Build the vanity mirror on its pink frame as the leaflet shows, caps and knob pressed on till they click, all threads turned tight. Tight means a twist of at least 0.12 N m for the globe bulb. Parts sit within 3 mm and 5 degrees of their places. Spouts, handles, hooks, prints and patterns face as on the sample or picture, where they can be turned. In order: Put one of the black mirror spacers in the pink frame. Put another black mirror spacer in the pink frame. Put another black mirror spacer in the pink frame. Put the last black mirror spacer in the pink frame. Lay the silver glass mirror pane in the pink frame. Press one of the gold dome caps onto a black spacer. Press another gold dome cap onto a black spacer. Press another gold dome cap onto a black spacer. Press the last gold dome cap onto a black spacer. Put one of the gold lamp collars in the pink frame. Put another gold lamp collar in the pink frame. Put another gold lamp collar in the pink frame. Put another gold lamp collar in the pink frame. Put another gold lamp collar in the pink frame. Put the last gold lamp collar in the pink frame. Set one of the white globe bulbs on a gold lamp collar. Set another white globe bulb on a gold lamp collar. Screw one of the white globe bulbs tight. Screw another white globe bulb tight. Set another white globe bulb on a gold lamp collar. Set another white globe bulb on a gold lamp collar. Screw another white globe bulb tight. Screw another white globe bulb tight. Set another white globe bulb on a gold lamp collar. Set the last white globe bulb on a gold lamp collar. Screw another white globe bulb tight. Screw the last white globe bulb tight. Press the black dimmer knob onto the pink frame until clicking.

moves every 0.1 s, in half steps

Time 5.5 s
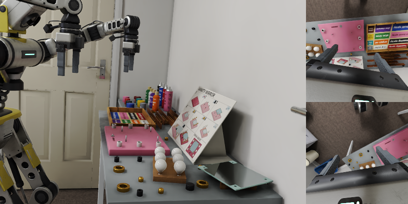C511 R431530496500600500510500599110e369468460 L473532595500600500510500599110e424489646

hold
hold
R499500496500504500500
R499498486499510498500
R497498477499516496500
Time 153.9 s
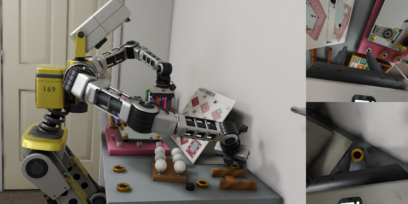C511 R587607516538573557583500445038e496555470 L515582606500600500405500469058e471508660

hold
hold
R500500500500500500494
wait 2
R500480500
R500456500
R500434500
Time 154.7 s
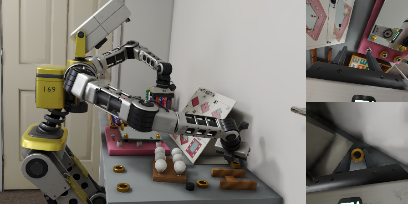C511 R587602516538573557583500444038e496553469 L515582606500600500405500469058e471508660

R496424498
R478426482
R455440467
R430462458
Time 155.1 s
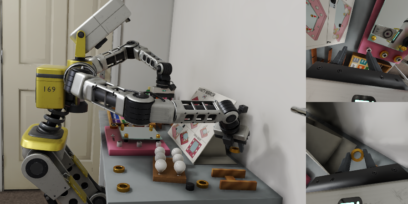C511 R582587512538573556583500444038e492547461 L515582606500600500405500469058e471508660

R411478464
R398482482
R394478503
R399474525
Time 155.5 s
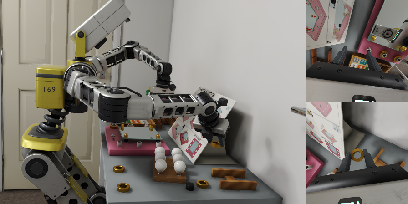C511 R561582508538573556583500444038e475543447 L515582606500600500405500469058e471508660

R409472543
R430472569
R455474590
R476478604e550496527
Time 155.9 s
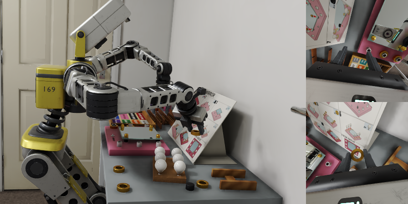C511 R547577519538573556583500444038e470541444 L515582606500600500405500469058e471508660

R487480605
R494482597
R494484585
R496488562
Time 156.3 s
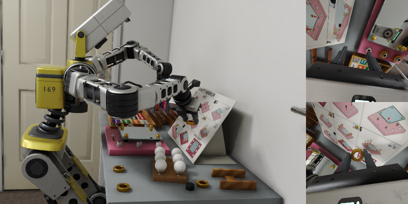C511 R544572543538573557583500445038e483541453 L515582606500600500405500469058e471508660

R497492541
R498496520
hold
hold
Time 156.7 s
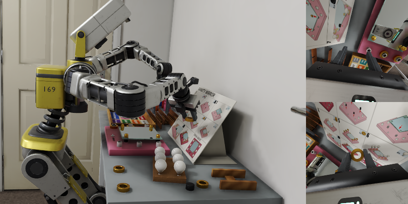C511 R544571548538573557583500445038e487541456 L515582606500600500405500469058e471508660

hold
B495500500
B483500500
B468500500
